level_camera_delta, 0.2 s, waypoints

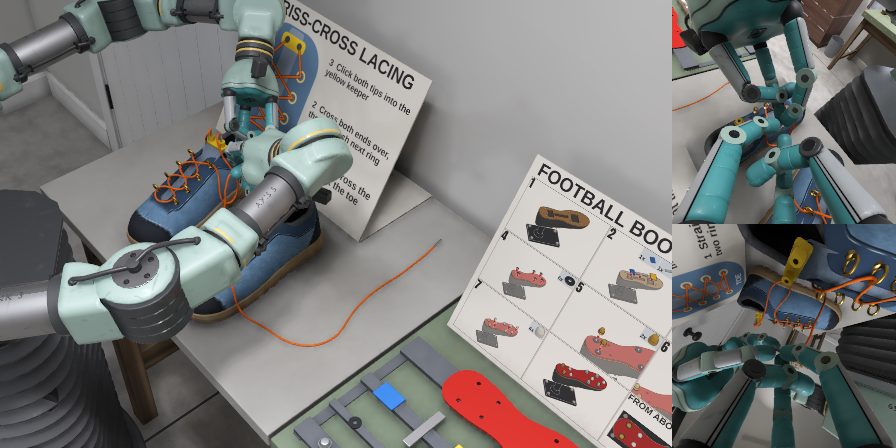R -142 810 958, -50 61 61, -76 3 -65, 7, tips 0 24 113, 5 0 144, -5 0 144. L -144 807 982, -10 59 -80, -72 -60 -35, 21, tips 0 -28 101, 12 -7 147, -12 -6 147. Base. Camera 1000, 0 70 72, 100 0 0

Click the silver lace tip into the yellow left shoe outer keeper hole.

R500500500500500500509i484499490m518499489 L500502499500500500499t500499502i500500500m500500500 B500500500
